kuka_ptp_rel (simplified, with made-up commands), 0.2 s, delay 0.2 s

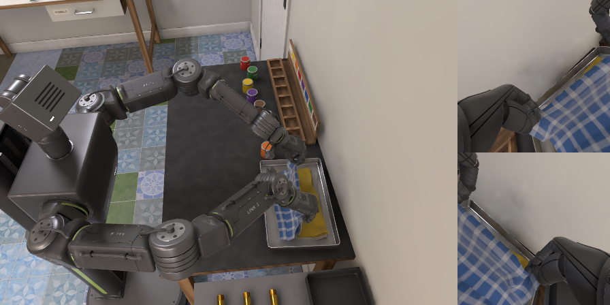R joints 106 17 -119 69 77 -50 64, 691 -82 116, 4 0 -100, 100 -1 4, 0, tips 11 45 99, 18 38 104, 4 50 106, -10 38 102, -23 40 92. L joints 99 22 -107 70 69 -55 59, 693 102 116, 5 0 -100, -100 0 -5, 0, tips 15 -40 101, 19 -49 105, 7 -45 105, -11 -41 102, -23 -42 92. Torso joints 635. Base. Camera 501 -534 998, -2 62 -79, 100 -3 -5

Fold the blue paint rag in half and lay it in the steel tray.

R: PTP_REL {A1 1.94, A2 1.76, A3 -0.46, A4 5.42, A5 -1.54, A6 -1.10, A7 3.51}
L: PTP_REL {A1 1.25, A2 2.10, A3 -0.21, A4 5.28, A5 -1.13, A6 -1.56, A7 2.96}
